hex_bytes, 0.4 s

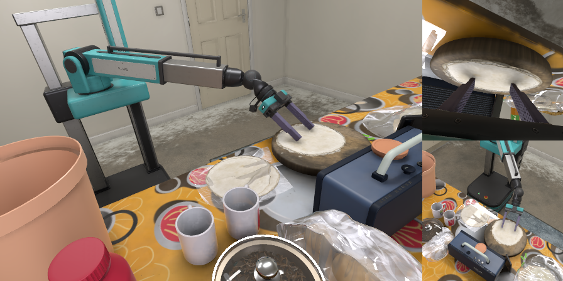R 271 445 773, 57 59 -56, 70 0 71, 84. Camera 1246, -6 50 87, 99 12 0

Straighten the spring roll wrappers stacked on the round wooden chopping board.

7FF7CA7EB6807FC6C6588
